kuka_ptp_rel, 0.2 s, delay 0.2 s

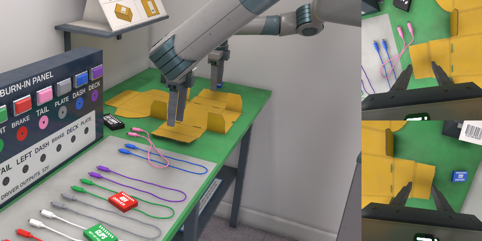R joints 35 33 -47 77 40 -87 17, 616 -349 62, 2 -13 -99, 21 -97 13, 65. L joints 43 18 -74 87 44 -93 76, 527 79 63, -3 13 -99, 21 -97 -13, 65. Torso joints 931. Base. Camera -193 1144 629, 50 -77 -40, -82 -57 7

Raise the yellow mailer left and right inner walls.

R: PTP_REL {A1 0.32, A2 -0.39, A3 1.75, A4 -6.05, A5 4.64, A6 2.45, A7 -6.38}
L: PTP_REL {A1 -1.74, A2 3.22, A3 0.58, A4 0.62, A5 1.35, A6 6.90, A7 -2.31}
